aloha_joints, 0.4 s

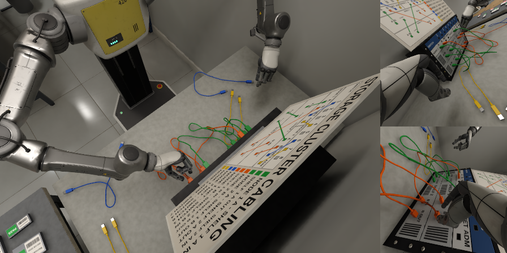R joints 74 64 -96 96 -21 2 55, 726 -163 174, 70 6 -71, 2 99 10, 11, tips 15 31 134, 16 70 135, 7 47 80, -11 44 71. L joints 97 86 -132 105 21 19 68, 623 348 192, 13 -21 -97, -66 71 -25, 11, tips 15 -31 134, 16 -70 135, 7 -47 80, -11 -43 71. Torso joints 693. Base. Camera 830 -220 941, -29 24 -93, 65 76 -1
[1.685, 1.494, -2.300, 1.831, 0.364, 0.324, 1.179, 0.11, 0.015, -0.031, 0.134, 0.016, -0.070, 0.135, 0.007, -0.047, 0.080, -0.011, -0.043, 0.071, 1.287, 1.122, -1.682, 1.672, -0.372, 0.028, 0.966, 0.11, 0.015, 0.031, 0.134, 0.016, 0.070, 0.135, 0.007, 0.047, 0.080, -0.011, 0.044, 0.071, 0.693, 0.000, 0.000, 0.000]

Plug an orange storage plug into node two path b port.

[1.685, 1.493, -2.300, 1.830, 0.365, 0.323, 1.180, 0.11, 0.015, -0.031, 0.134, 0.016, -0.070, 0.136, 0.007, -0.047, 0.079, -0.011, -0.043, 0.071, 1.385, 1.200, -1.797, 1.773, -0.324, 0.003, 1.049, 0.11, 0.015, 0.031, 0.134, 0.016, 0.070, 0.135, 0.007, 0.047, 0.080, -0.010, 0.044, 0.070, 0.693, 0.000, 0.000, 0.000]
